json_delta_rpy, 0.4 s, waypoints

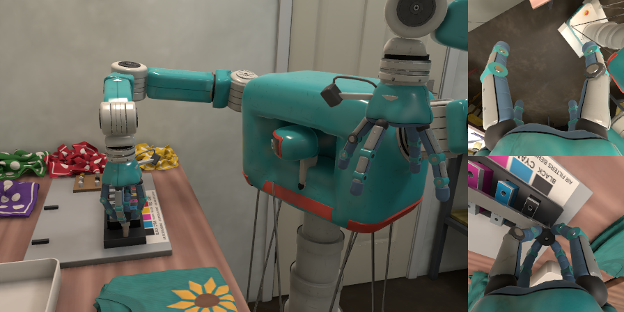R 469 -180 90, -1 -1 -100, 61 79 -1, 24, tips 0 -18 124, 19 0 125, 0 20 124, -18 0 124. L 316 333 301, 1 1 -100, 0 -100 -1, 126, tips 0 73 123, 73 0 123, 0 -73 123, -73 0 123. Base. Camera 817 598 488, -62 -73 -30, -77 64 3

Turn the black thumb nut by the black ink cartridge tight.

{"right": {"position": {"x": -0.1, "y": -0.1, "z": -0.9}, "rotation": {"roll": 0.0, "pitch": -0.1, "yaw": -17.8}, "grip": 0.05, "thumb": {"thumb_x": 0.0, "thumb_y": 16.9, "thumb_z": -10.4}, "index": {"index_x": -25.0, "index_y": 0.0, "index_z": -15.5}, "middle": {"middle_x": 0.0, "middle_y": -26.6, "middle_z": -15.5}, "ring": {"ring_x": 24.0, "ring_y": 0.0, "ring_z": -15.5}}, "left": {"position": {"x": 0.1, "y": 0.0, "z": 0.0}}}
